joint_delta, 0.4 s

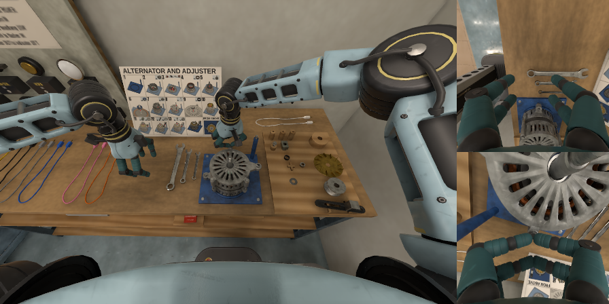R joints 111 6 -125 83 -66 59 136, 500 0 110, 8 3 -100, -32 95 0, 0, tips 19 -8 109, 19 8 108, -19 5 107, -19 -5 107. L joints 108 73 -108 128 -86 86 54, 379 260 164, 1 0 -100, 100 0 1, 55, tips 19 35 132, 19 -36 131, -19 -35 131, -19 35 131. Torso joints 740. Base. Head 0 54. Camera 126 1 578, 58 0 -81, 0 -100 0

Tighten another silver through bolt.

R538471447501552485809499t500513489i500482484m500485486r500515485 L501500501499502502499499t500501500i500500500m500500500r500500500 T498 B500500500 E500500
